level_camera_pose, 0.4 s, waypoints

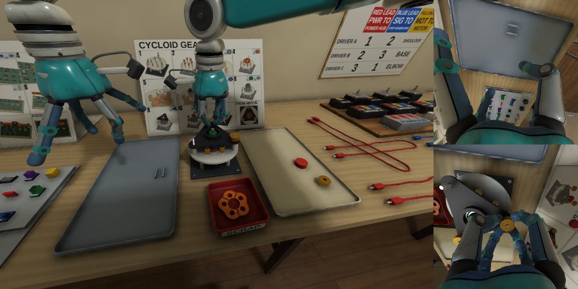R -15 192 352, 0 100 1, 49 -1 87, 18, tips 0 -16 123, 20 0 124, 0 15 123, -12 0 122. L -215 154 232, -1 100 0, 91 1 -42, 62, tips 0 37 123, 96 0 108, 0 -38 123, -95 0 110. Base. Head -10 38. Camera 286, 0 62 79, 100 0 0
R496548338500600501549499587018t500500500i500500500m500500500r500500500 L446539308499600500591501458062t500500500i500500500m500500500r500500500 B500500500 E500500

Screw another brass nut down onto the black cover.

R495548338500600500596500527003t501517491i472499484m503477486r518499489 Lr498500498
